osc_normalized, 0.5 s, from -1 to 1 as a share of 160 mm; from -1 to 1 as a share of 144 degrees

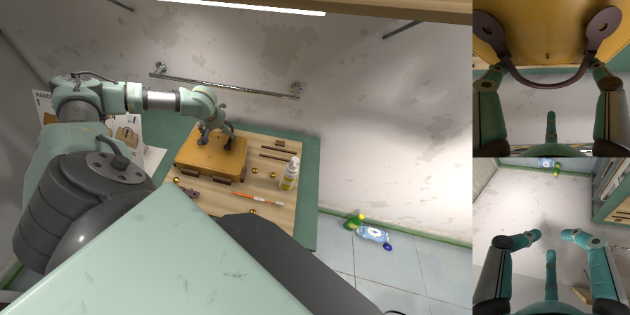R 478 -299 425, 60 13 -79, -4 99 13, 38, tips 0 -27 147, 23 13 146, -23 13 146. L 471 502 119, 45 25 -86, -77 59 -24, 136, tips 0 70 151, 61 -45 147, -71 -41 146. Base. Head 42 53. Camera 79 50 696, 44 40 -80, 67 -74 0

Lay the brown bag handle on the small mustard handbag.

[0.002, 0.000, -0.001, 0.000, 0.000, 0.000, 0.47, 0.000, 0.000, 0.000, 0.000, 0.000, 0.000, 0.000, 0.000, 0.000, -0.009, -0.002, -0.013, 0.000, 0.000, 0.000, -0.71, 0.000, 0.000, 0.000, 0.000, 0.000, 0.000, 0.000, 0.000, 0.000, 0.000, 0.000, 0.000, 0.000, 0.000]
